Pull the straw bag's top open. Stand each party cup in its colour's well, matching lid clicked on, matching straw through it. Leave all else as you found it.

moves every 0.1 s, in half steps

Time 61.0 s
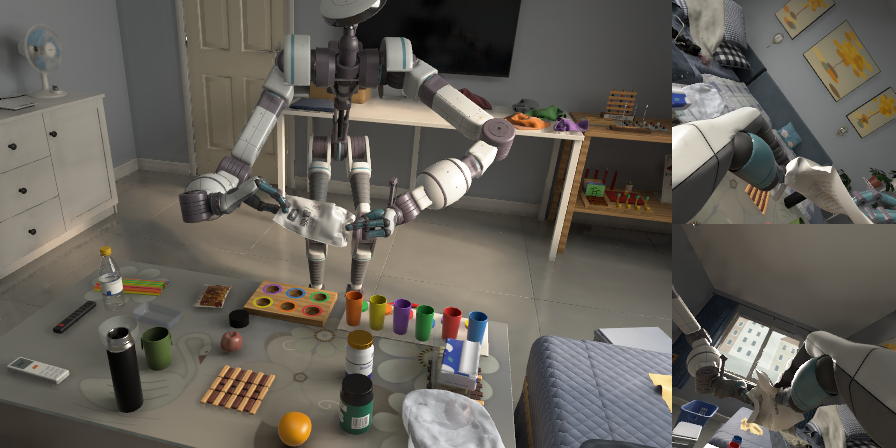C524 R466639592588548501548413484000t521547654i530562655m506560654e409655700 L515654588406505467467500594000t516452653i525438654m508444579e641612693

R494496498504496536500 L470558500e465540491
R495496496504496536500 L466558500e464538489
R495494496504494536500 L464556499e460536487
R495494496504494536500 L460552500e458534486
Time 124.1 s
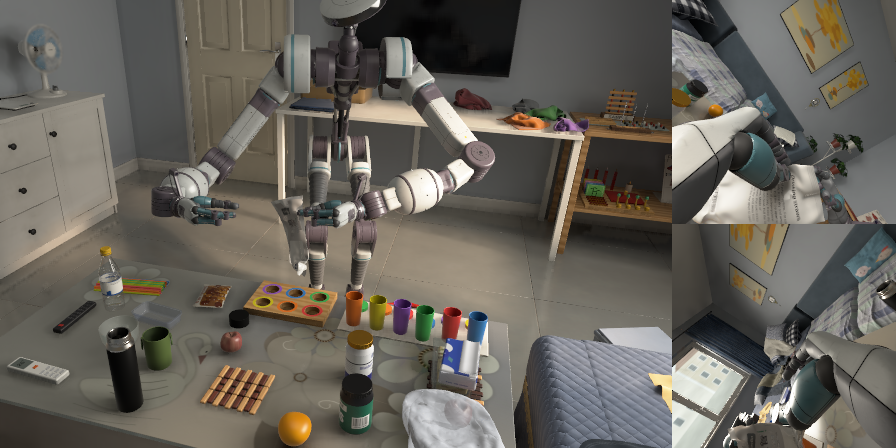C524 R427647600600500506506500400027t521525653i522591655m509554593e387658735 L480651607400500493493500600000t517452653i525435655m509444579e626633695

hold
hold
hold
hold
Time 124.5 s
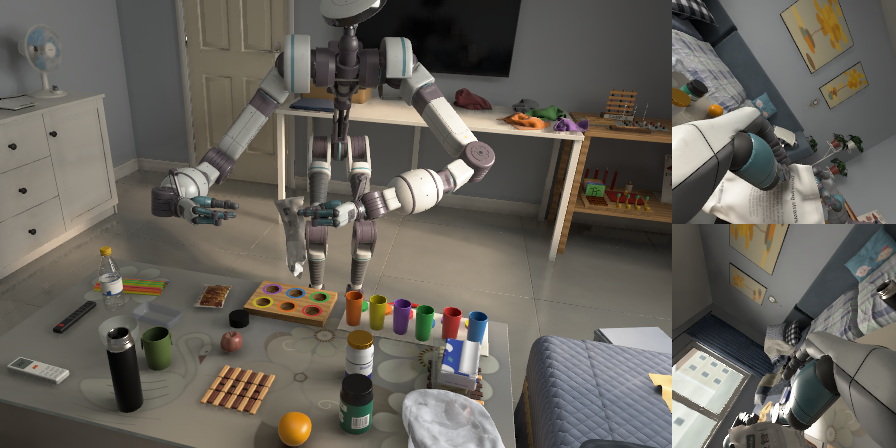C524 R427647600600500506506500400027t521525653i522591655m509554593e387658735 L480651607400500493493500600000t517452653i525435655m509444579e626633695

hold
hold
hold
hold
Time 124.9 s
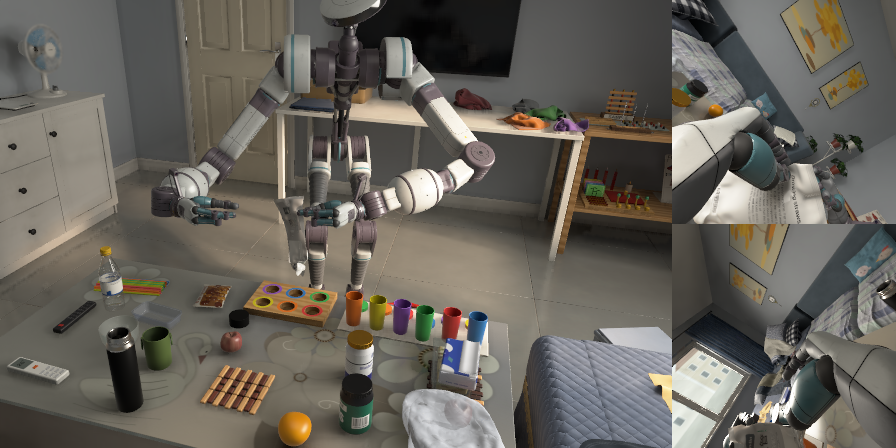C524 R427647600600500506506500400027t521525653i522591655m509554593e387658735 L480651607400500493493500600000t517452653i525435655m509444579e626633695

hold
hold
hold
hold
